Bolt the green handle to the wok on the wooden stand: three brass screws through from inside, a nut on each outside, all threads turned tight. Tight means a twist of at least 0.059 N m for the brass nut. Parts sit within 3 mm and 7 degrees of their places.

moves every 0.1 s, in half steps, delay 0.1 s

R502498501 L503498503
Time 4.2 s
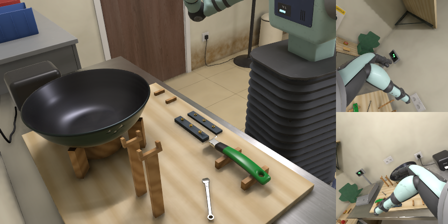C534 R521543510546517413411501454080t513490603i518589604m503590605e531597600 L568501399406503466466485593081t513510603i518411604m503411605e668511414

R504490501e503480518 L504490501e504488508
R506474502e507444545 L506474502499500502500e511466522
R506458505499500502500e514416555 L509458505e514444530
R506448505e515406551 L509448505e512436530
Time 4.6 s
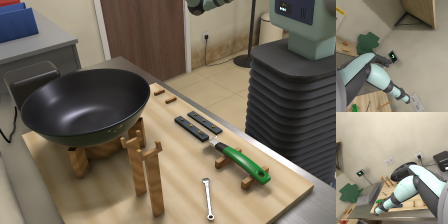C534 R521539509546517413411501454080t513490603i518589604m503590605e531591605 L568497399406502466466485593081t513510603i518411604m503411605e670508417

R503448503e513410539 L506448502e505436525
R500456500e513422529 L500456500e502440520
R497462497e514428524 L497464497e502442517
R496472499e517434524 L497472497e501444514
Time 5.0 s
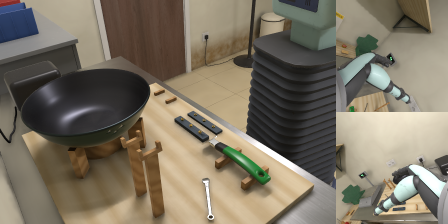C534 R521528510546517413411500454080t513490603i518589604m503590605e534571614 L569486399406502466466485593081t513510603i518411604m503411605e672494423

R497486500e515452523 L498486499501500498500e500460510
Re507476513 L500496500e498484506
R502500501501500498500
hold
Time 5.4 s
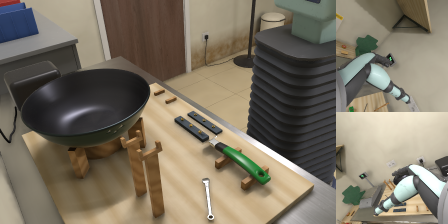C534 R521526510546517413411501454080t513490603i518589604m503590605e537561618 L568484399406503466466485593081t513510603i518411604m503411605e672485425

hold
L504496501
L505498504
L499506504506504499500
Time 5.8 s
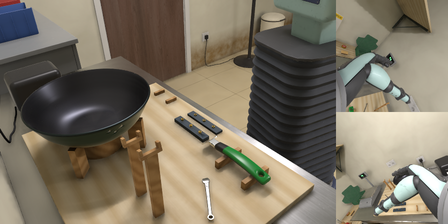C534 R520526510546517413411501454080t513490603i518589604m503590605e537560618 L568485399406503466466485593081t513510603i518411604m503411605e672486425

L493518505514506499500e496502492
L487532507520510498500e495502493
L481546513528512497500e492504488
L478556521537516496500e490508481
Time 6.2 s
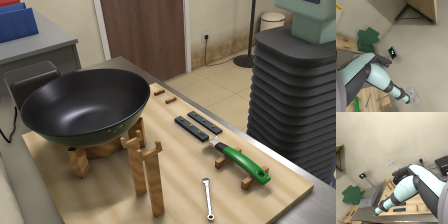C534 R520526510546517413411501454080t513490603i518589604m503590605e537560618 L565491400404508472471474592081t513510603i518411604m503411605e671486424

L474564528545518495500e489510478
L475570537552520496500e486512476
L475572549561522498500e487516471
L476572561570522500500e486518470
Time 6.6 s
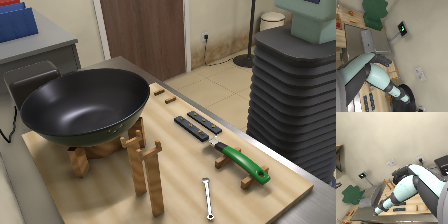C534 R520526510546517413411501454080t513490603i518589604m503590605e537560618 L559506408402517490482443580081t513510603i518411604m503411605e668488419

L479568570577520501500e484522469
L482558579584518501500e484526466
L483544584593514503500e483530463
L487528585600510504500e485534462
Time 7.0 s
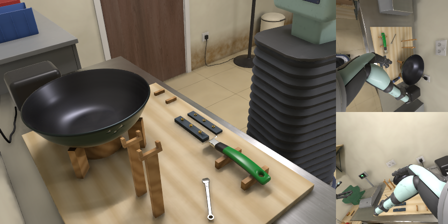C534 R520526510546517413411501454080t513490603i518589604m503590605e537560618 L553521425402514514491406534081t513510603i518411604m503411605e665492413

L490510579606504503500e486540460
L491490568611496503500e488542461
L491476549614490503500e489546463
L487468528617484500500e491550464
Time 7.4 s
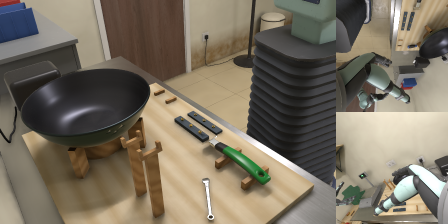C534 R520526510546517413411501454080t513490603i518589604m503590605e537560618 L550522441402497517495411455081t513510603i518411604m503410605e662500405

L486466504619476494500e492554465
L485470480618470488500e495556468
L486482457616464484500e500556472
L487500440615460480500e505556475
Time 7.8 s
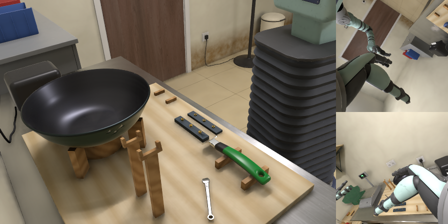C534 R520526510546517413411501454080t513490603i518589604m503590605e537560618 L546516438401502488512491401081t513510603i518411604m503410605e661513397

L492518431612460473500
L498540429607460466500
L505558434601460461500e511554486
L511574445597464457500e512552489
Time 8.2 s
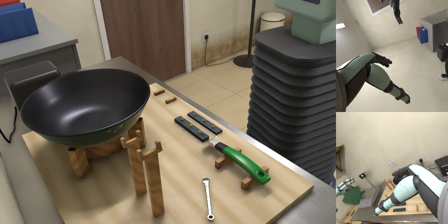C534 R520526510546517413411501454080t513490603i518589604m503590605e537560618 L544526422413543476547557433081t513510603i518411604m503410605e663525393

L521584458592468454500e513550493
L530586473588470453500e515544497
L536584491580474452500e514540499
L542578503574480454500e514538501
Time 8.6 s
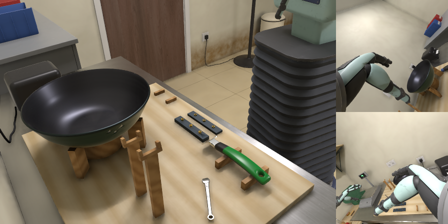C534 R520526510546517413411501454080t513490603i518589604m503590605e537560618 L551547416439579502579561490081t513510603i518411604m503410605e666535392

L545570514567486456500e517530504
L546560522561490457500e515526504
L544546528554494462500e510526503
L540536530548496467500e512520502
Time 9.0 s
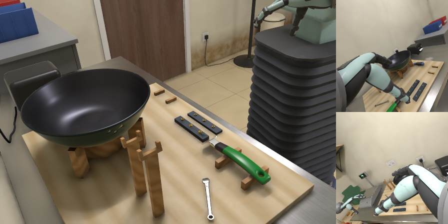C534 R521526510546517413411501454080t513490603i518589604m503590605e537560618 L560560420461586534592534518081t513510603i518411604m503410605e669541393

L537526528541498472500e512514504
L533518527533500475500e510514503
L528510523526500480500e510510503
L522508518520500485500e509510502
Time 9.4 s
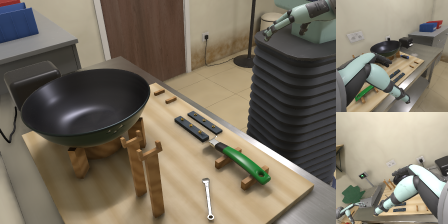C534 R520526510546517413411501454080t513490603i518589604m503590605e537560618 L568566427478578558596508526081t513510603i518411604m503410605e672546394

L514502511512502492500
L506498505507500495500
L503498503
hold
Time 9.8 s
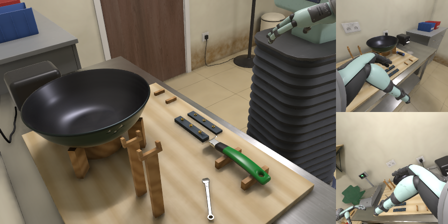C534 R520526510546517413411501454080t513490603i518589604m503590605e537560618 L571567428482574565596500527081t513510603i518411604m503410605e673547395

hold
L502496501
hold
L502496501
L503494503
hold
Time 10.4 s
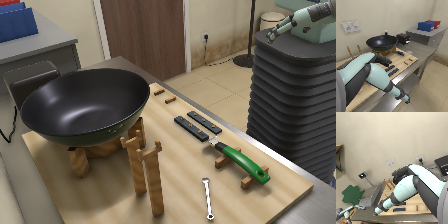C534 R520526510546517413411501454080t513490603i518589604m503590605e537560618 L571566429482574565596500527081t513510603i518411604m503410605e673547395

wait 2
R504496501
R508492499495498496500
R515484497492494488500e495502496
R525474495485490477500e496494499
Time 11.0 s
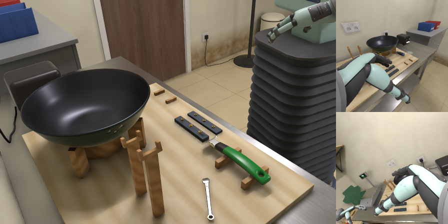C534 R522525509547514413412503453080t513490603i518589604m503590605e537560618 L571566429482574564596500527081t513510603i518411604m503410605e673547395

R535462492479486465500e494492498
R540448492474482456500e494490495
R542440496471476443500e492490494
R540432499469472431500e492490494
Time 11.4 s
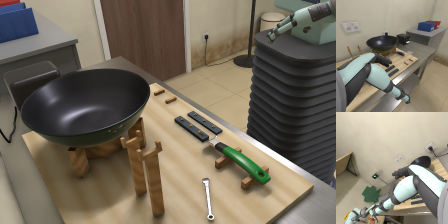C534 R528517507556490418419516443080t513490603i518589604m503590605e536559618 L571566429483574564596500527081t513510603i518411604m503410605e673547395

R533428504466472418500e492490491
R522424508466468408500e492486491
R507426511467466398500e490484490
R487434510469466387500
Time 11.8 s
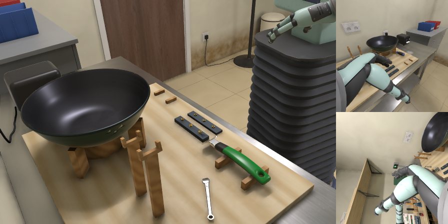C534 R535500508549438439453539421080t513490603i518589604m503590605e534555616 L571566429482574565596500527081t513510603i518411604m503410605e673547395

R468450508471464378500
R452472505476464372500
R440498498477468367500
R435524494479474364500
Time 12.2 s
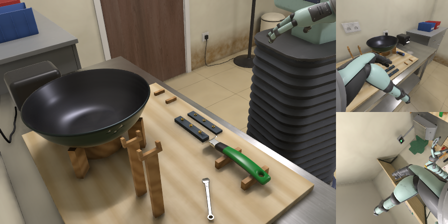C534 R526488510486408462515536408080t513490603i518589604m503590605e532550614 L571566429482574565596500527081t513510603i518411604m503410605e673547395

R436552489485480364500e492476491
R445578489488488366500e494472492
R459598493490498370500e495470493
R477612499495508377500e495470493
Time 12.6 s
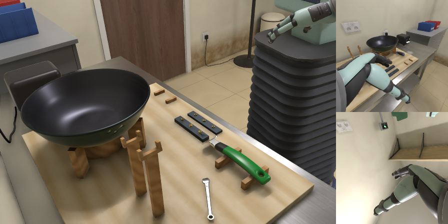C534 R509501508416459465543488411080t513490603i518589604m503590605e530546612 L571566429482574565596500527081t513510603i518411604m503410605e673547395

R494618508500516386500e494476495
R508616519502522396500e496476492
R520608529508528408500e497474495
R528598536512530419500
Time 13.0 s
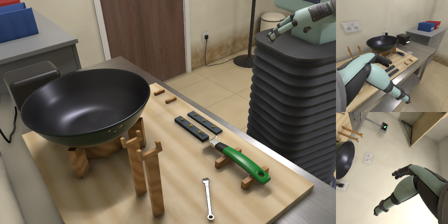C534 R507530509411538475509461408080t513490603i518589604m503590605e529541611 L571566429482574565596500527081t513510603i518411604m503410605e673547395

R534584541514530432500
R536568542516530446500e497484495
R536554542515528456500e498486490
R531542538515524466500e498486496
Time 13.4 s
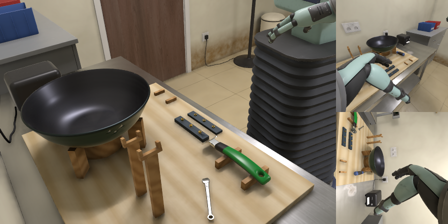C534 R515552519442581502466478409080t513490603i518589604m503590605e529536610 L571566429482574565596500527081t513510603i518411604m503410605e673547395

R525530533513520475500e498490496
R518522525511516480500e497496495
R513512519507510488500
hold
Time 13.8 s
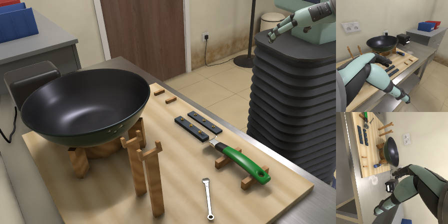C534 R520559526458589515452492413080t513490603i518589604m503590605e529534610 L571566429482574565596500527081t513510603i518411604m503410605e673547395

R505500504501502498500
R503498503
hold
hold
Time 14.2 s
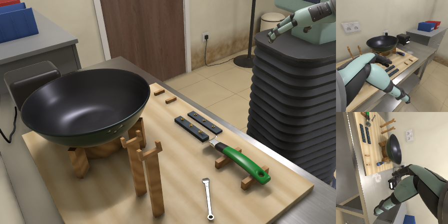C534 R521560527460590518449495414080t513490603i518589604m503590605e529533609 L571566429482574565596500527081t513510603i518411604m503410605e673547395

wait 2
R502496504e498512496
R502494504e497516497
Re497512500
hold
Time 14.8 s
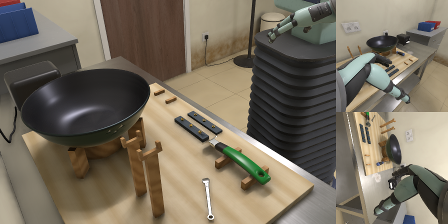C534 R521559527460590518450495414080t513490603i518589604m503590605e528535609 L571566429482574565596500527081t513510603i518411604m503410605e673547395

hold
hold
B505501503
B515503511
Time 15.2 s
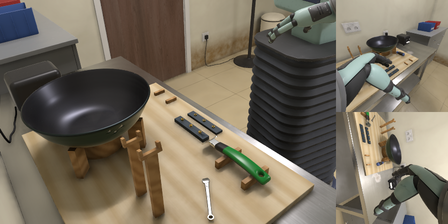C534 R521559527460590518450494414080t513490603i518589604m503590605e527536608 L571566428482574564596500527081t513510603i518411604m503410605e673547394

B527506519
B538508527
B547510534
B554512539
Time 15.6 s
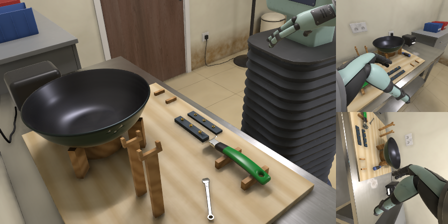C534 R510559513459590515456494411080t513490603i518589604m503590605e514536597 L567566418478575563594500533081t513510603i518411604m503410605e670547391

B559514542
B561514543
B561514543
B558513542
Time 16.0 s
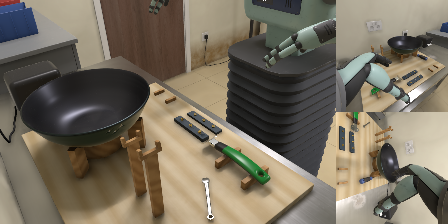C534 R490560481458590510467495406080t513490603i518589604m503590605e485536567 L558566394470574560589500545081t513510603i518411604m503410605e666547382

R505496503500500500500 B552512538
B545510532
B536508525
B524505517
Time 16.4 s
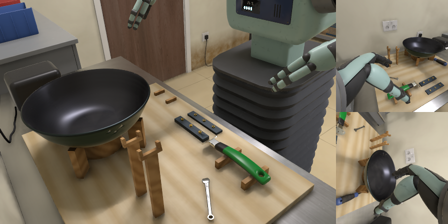C534 R477560452457590505478495403080t513490603i518589604m503590605e461535536 L554567373464574556584499555081t513510603i518411604m503410605e663547374

B512502509
hold
hold
hold
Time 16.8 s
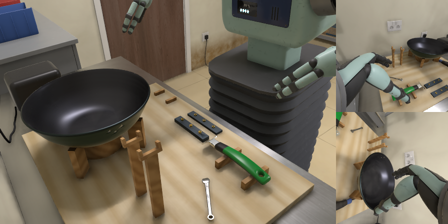C534 R475559447457590504480495402080t513490603i518589604m503590605e455535527 L554566370462574555582500557081t513510603i518411604m503410605e662547371

hold
hold
hold
hold
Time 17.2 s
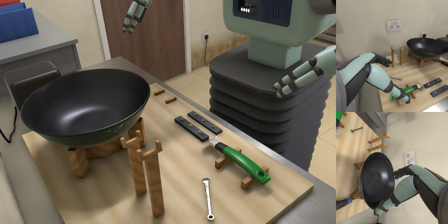C534 R475560446457590504480495402080t513490603i518589604m503590605e455536526 L554566370462574555582500557081t513510603i518411604m503410605e662547371

hold
hold
hold
E490507
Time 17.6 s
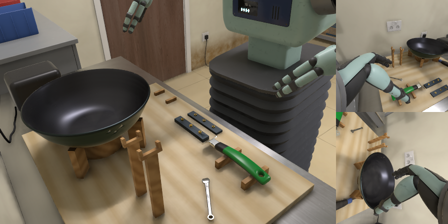C534 R475559447457590504480495402080t513490603i518589604m503590605e455536527 L554566370462574555582500557081t513510603i518411604m503410605e662547371

E466523
E438540
E423550
E430545
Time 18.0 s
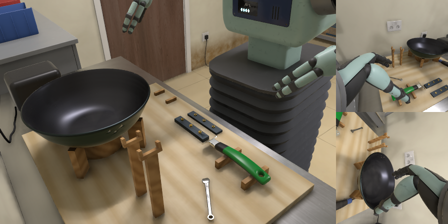C534 R475560447457590504480495402080t513490603i518589604m503590605e455536526 L554566370462574555582500557081t513510603i518411604m503410605e662547371

hold
hold
hold
hold
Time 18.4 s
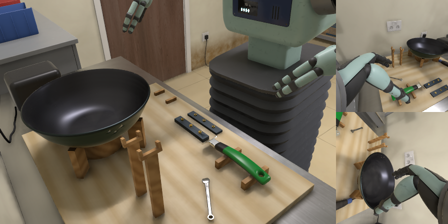C534 R475559447457590504480495402080t513490603i518589604m503590605e455536526 L554566370462574555582500557081t513510603i518411604m503410605e662547371

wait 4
Ri499500500m500492500
Ri497500500m500471494
Ri496500500m501453476
Ri496500500m502457464
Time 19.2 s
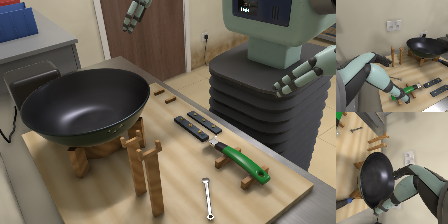C534 R475559447457590504480495402080t513490603i517589604m503579605e455536526 L554566370462574555582500557081t513510603i518411604m503410605e662547371

Rm502476467
hold
Rm500498492
Rm500499495
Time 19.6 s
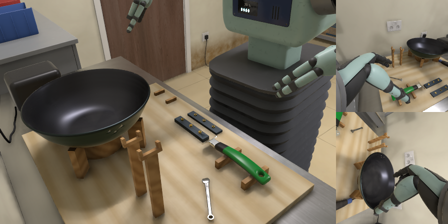C534 R475559447457590504480495402060t513489603i513588604m505537567e455536526 L554566370462574555582500557081t513510603i518411604m503410605e662547371

R501500498t500503501i500496501 L500502503t500497501i500503501m500504500
R502512484502498497500t500508501i500491498 L498516503t500491501i500509501m500509500
R503526467506496495500t500511497i500488492 L494536505t500488501i500511501m500512500
R508544450510494493500t500512492i500490489 L487558507500500503500t500488500i500512500m500512500
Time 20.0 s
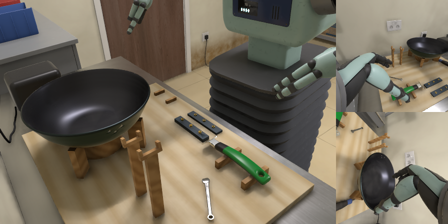C534 R475562444458591505481497402051t513494604i513580606m505536563e454538522 L554569370462574555582500557076t513505605i518417606m503416605e661548371

R517560442509492494500t500511488i500491488 L481576508t500489500i500510500m500511500
R527570448507490498500t500510489i500490493 L478582509t500492500i500505500m500503500e482544491
R536576462503488502500t501512493i501490496 L474580511t500498500i500500499m500501500e479556491
R545578477499488504500t501511497i501491499 L472578514t500496500i500502500m500501500e472564494
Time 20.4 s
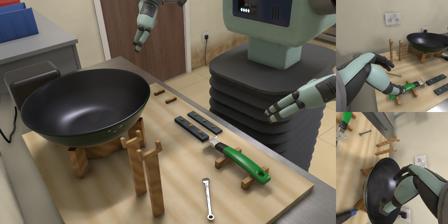C534 R478574433461592509486504401032t513508594i513568593m505536563e454546510 L550584371462574556583500556054t513493605i518428606m504427605e659555370

R551578486495488506500t501509499i501492500 L468576516t501479497i500513499m500508499e468572498
R549580492495488506500t501510499 L466576514498498499500t500499500i500502500m500503500
R545582497496488505500i501495500 L469570511t500504500
R543586500498488506500t500499499i501496498m500500499 L476552509
